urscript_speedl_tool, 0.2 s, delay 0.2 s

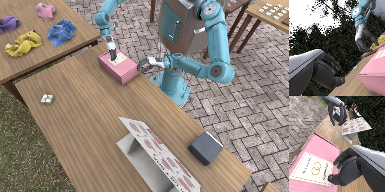R -175 766 813, -6 100 -2, 40 1 -92, 31, tips 15 24 125, 21 70 125, 4 70 125. L 11 739 677, -74 66 -17, 64 75 15, 21, tips 15 -29 124, 21 -65 126, 4 -65 125. Base. Camera 1669, 4 83 55, 100 -4 0

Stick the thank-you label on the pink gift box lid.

speedl(in_tool([0.010, 0.000, 0.046, -0.01, 0.00, -0.05]), a=5) # right
rq_move(172) # right
set_thumb([0.000, 0.000, 0.000]) # right
set_index([0.000, 0.000, 0.000]) # right
set_middle([0.000, 0.000, 0.000]) # right
speedl(in_tool([0.000, 0.000, 0.000, 0.00, 0.00, 0.00]), a=5) # left
rq_move(200) # left
set_thumb([0.000, 0.000, 0.000]) # left
set_index([0.000, 0.000, 0.000]) # left
set_middle([0.000, 0.000, 0.000]) # left
set_base([0.000, 0.000, 0.00])
